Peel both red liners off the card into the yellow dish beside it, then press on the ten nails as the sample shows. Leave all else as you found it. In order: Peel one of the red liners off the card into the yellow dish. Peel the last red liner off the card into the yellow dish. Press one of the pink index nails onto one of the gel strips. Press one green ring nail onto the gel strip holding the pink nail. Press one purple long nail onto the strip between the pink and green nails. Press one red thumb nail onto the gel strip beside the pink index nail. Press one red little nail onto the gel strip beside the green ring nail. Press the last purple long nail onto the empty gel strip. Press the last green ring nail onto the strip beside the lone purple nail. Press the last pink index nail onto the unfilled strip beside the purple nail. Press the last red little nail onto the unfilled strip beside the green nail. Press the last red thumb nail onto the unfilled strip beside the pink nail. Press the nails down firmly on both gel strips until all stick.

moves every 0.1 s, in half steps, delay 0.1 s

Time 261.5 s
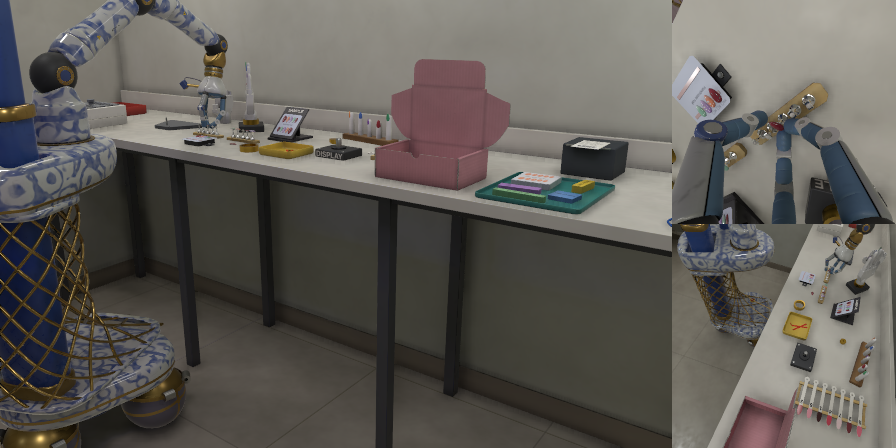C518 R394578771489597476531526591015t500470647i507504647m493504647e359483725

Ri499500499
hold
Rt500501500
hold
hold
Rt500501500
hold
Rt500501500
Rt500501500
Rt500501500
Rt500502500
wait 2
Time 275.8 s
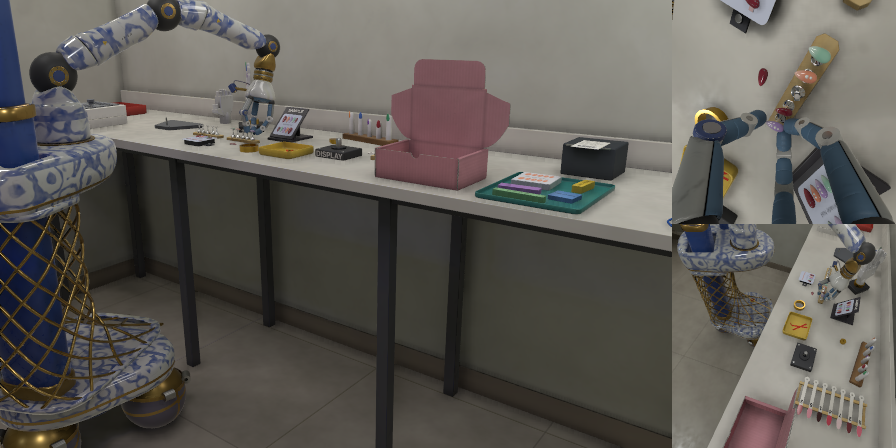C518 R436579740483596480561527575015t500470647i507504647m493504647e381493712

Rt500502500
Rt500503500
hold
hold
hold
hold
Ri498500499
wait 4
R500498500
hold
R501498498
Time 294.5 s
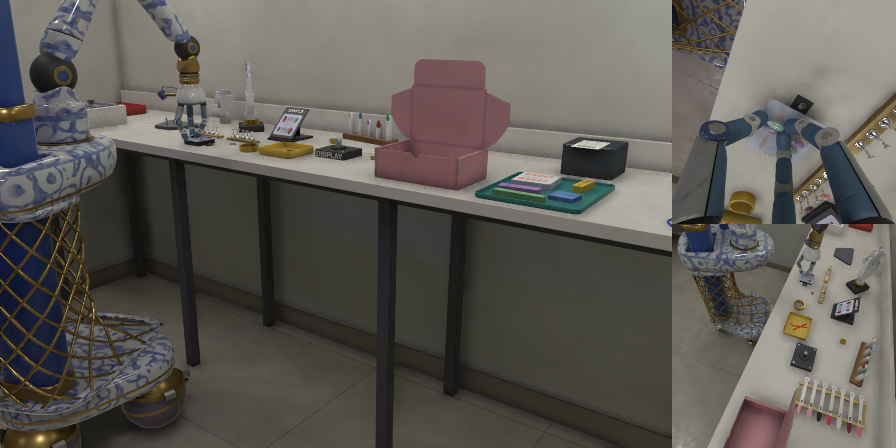C518 R389580736500600500563500578015t500471648i507504647m493504647e348458699

hold
Rt500499500
hold
Rt500499500
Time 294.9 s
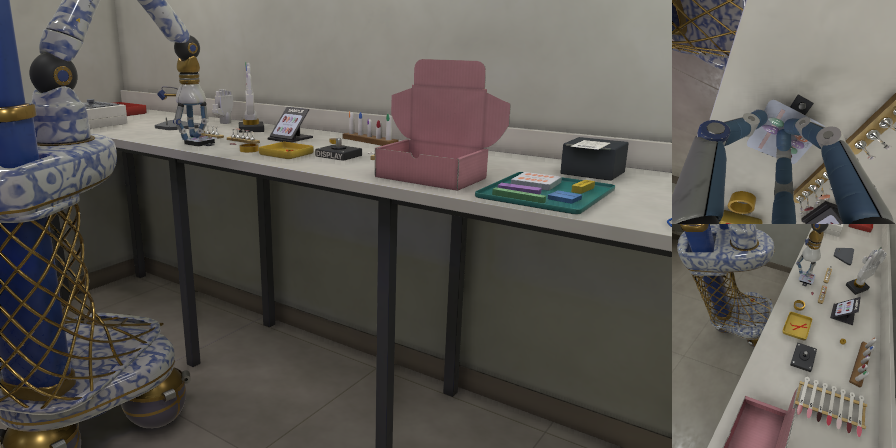C518 R389580736500600500563500578016t500469648i508504647m493504647e348458699

Rt500499500
hold
Rt500499500
hold
Rt500499500
hold
Rt500498498
R500494500
R500490500
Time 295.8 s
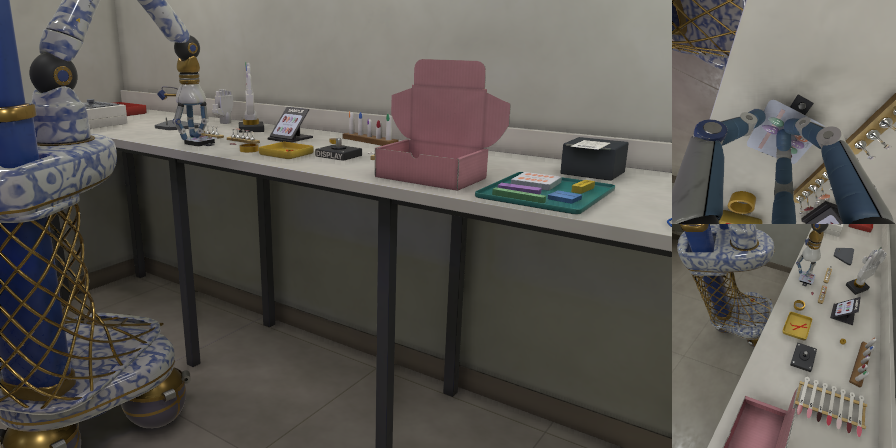C518 R389580736500600500563500578018t500466647i508504647m493504647e348458699

R500490500
R500494500
hold
hold
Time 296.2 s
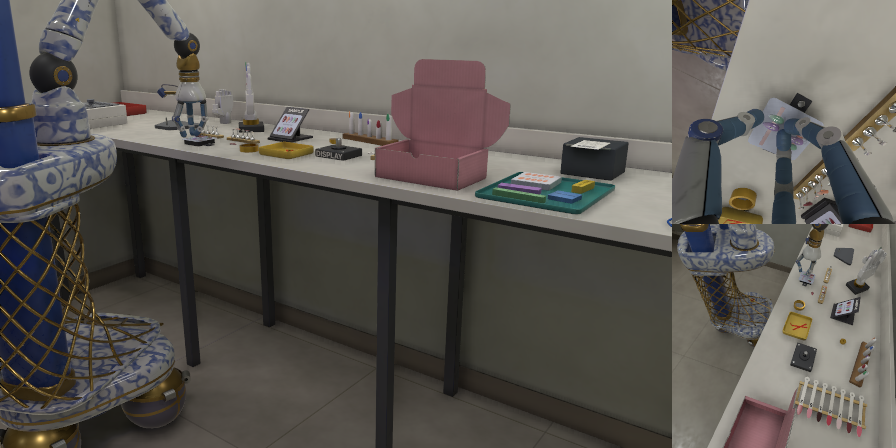C518 R389579736500600500563500578018t500466646i508504647m493504647e347457698

hold
R503494504505500496500
R505490507511500492500
R507492513518498487500
R510496515523498483500
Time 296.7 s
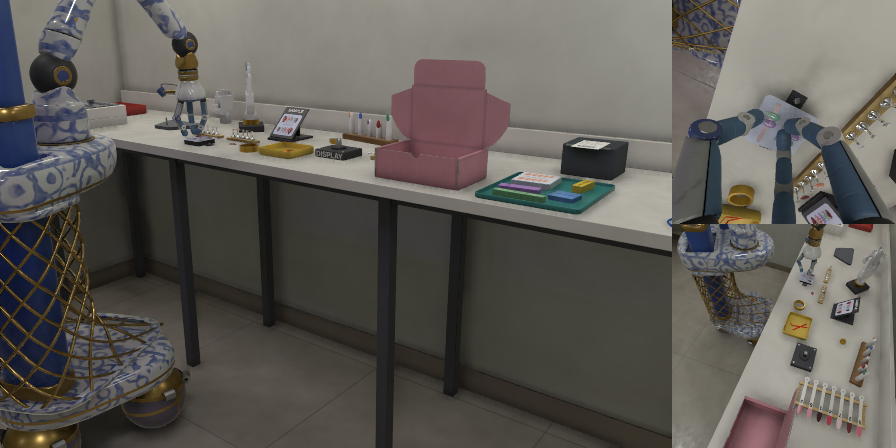C518 R390577738505600508562491578018t500466646i508504647m493504647e346455696

R511500513519498485500
R507504508512500490500
R504506505
R502506501
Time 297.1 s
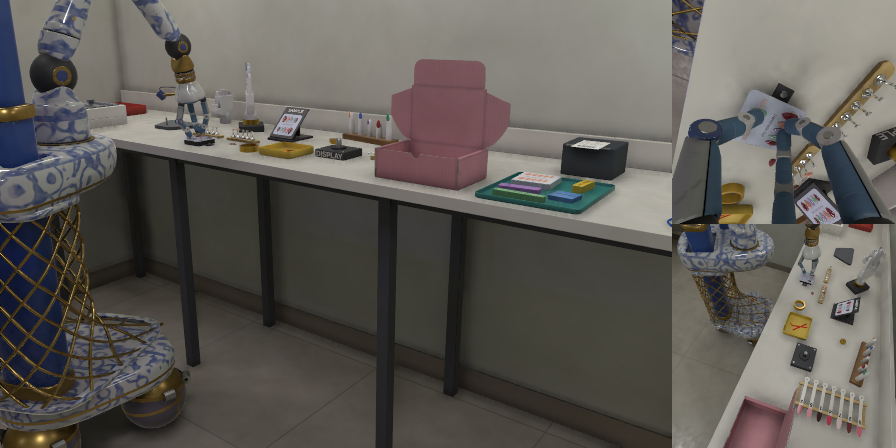C518 R392578740513598517561479577018t500466646i508504647m493504647e345455694

R500504500
R500506500t500501501
hold
Rt500502501
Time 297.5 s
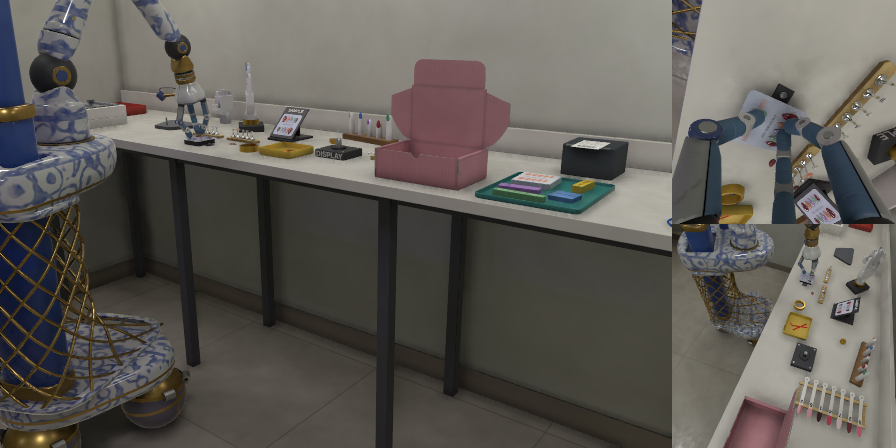C518 R392578740512598517561479577017t500467646i508504647m493504647e345455694

Rt500501501
Rt500500501
Rt500499501
Rt500497501
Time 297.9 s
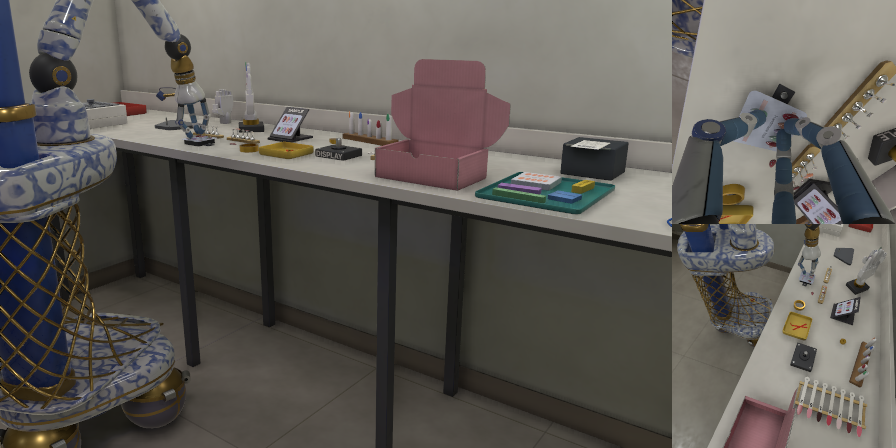C518 R392578740512598516561480577017t500468647i508504647m493504647e345455694

Rt500496500
Rt500495500
Rt500494500
R500502500
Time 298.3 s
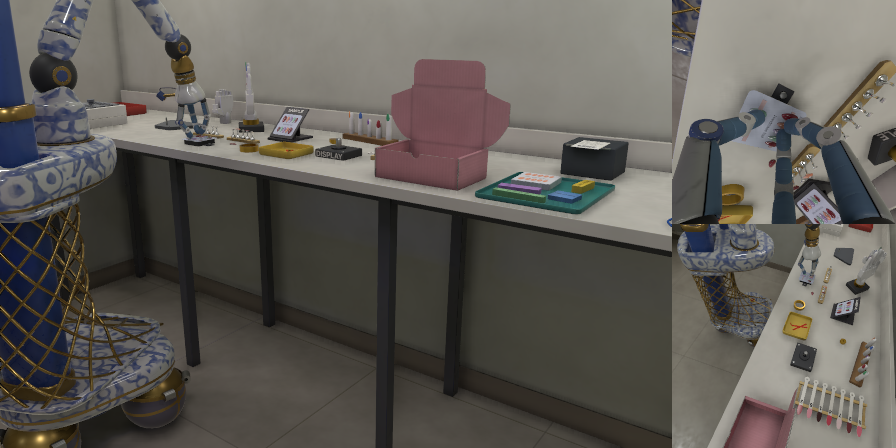C518 R392578740512598517561479577018t500467646i508504647m493504647e345455694

R500492500
R504480500t500497501
R519474503496498503500t500501501
R537478506490494506500t500503500
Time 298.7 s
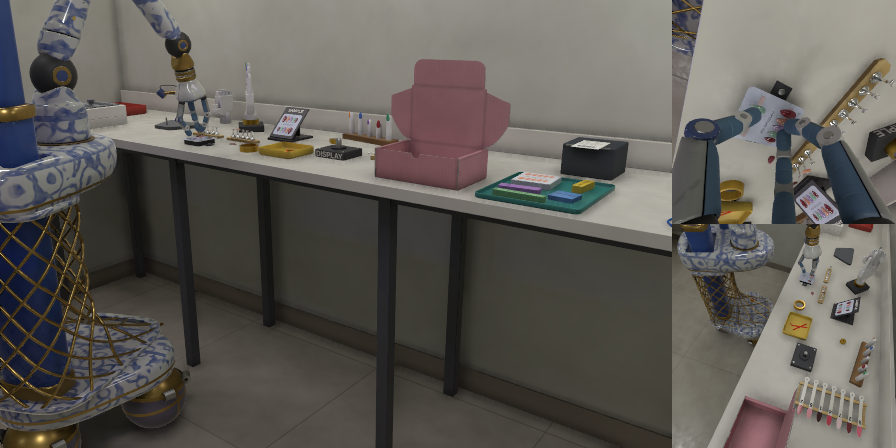C518 R394575740512598516560480577020t500463647i508504647m493504647e345454693

R562484512480488512500t500503500
R578488516476486517500
R586490516473484517500
R586492516471484516500
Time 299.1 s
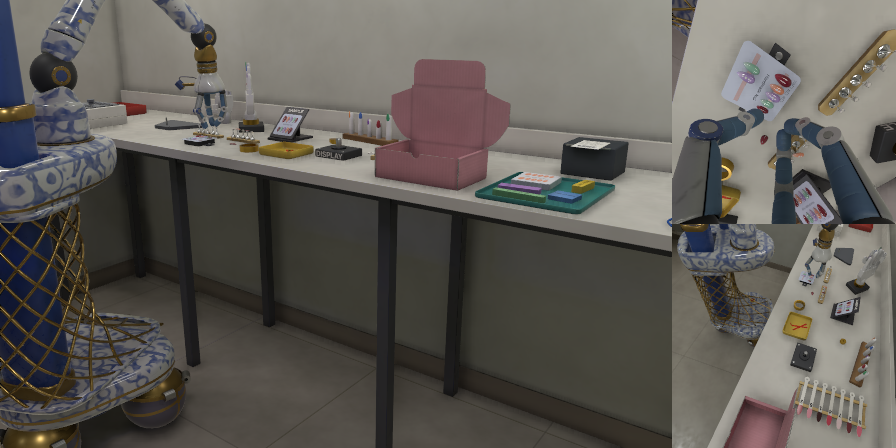C518 R408572743500600500553500585018t500466647i508504647m493504647e356462701

R575498521475486514500
R559504526478488511500
R541512530481490510500
R528516533485490508500
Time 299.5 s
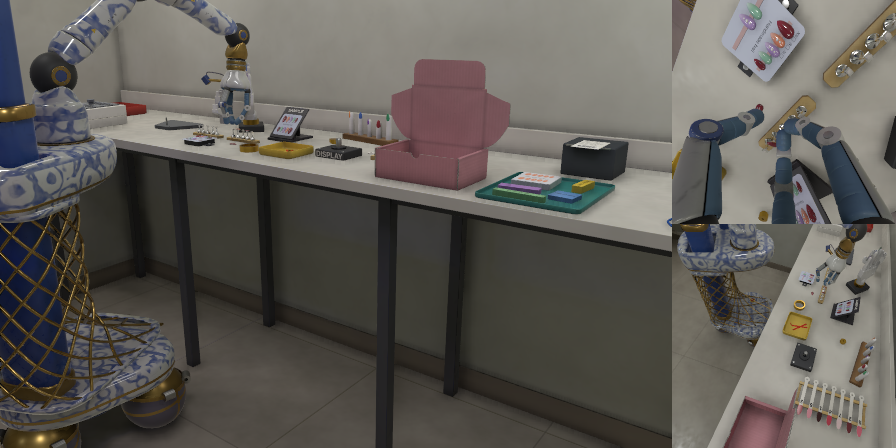C518 R421572747491598483544519588018t500466647i508504647m493504647e368478712

R516516529488494505500
R509510518492496503500
R503506508
R500502504
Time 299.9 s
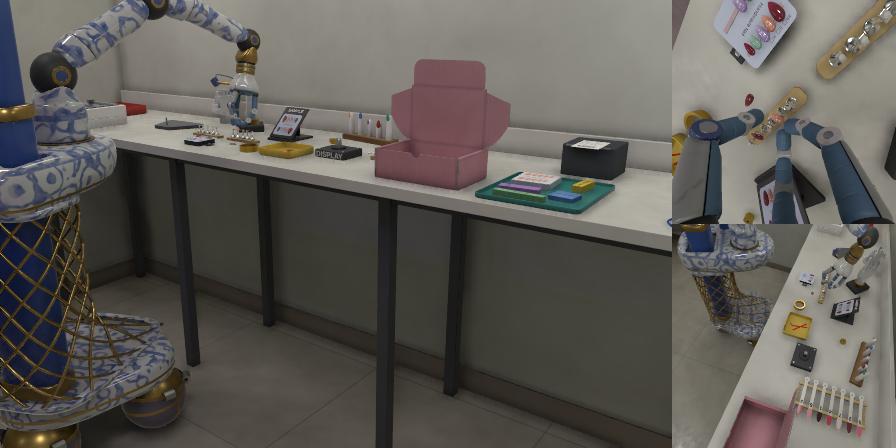C518 R423575751488596476540527588018t500466647i508504647m493504647e372486717

R501500503500500500500
hold
hold
hold
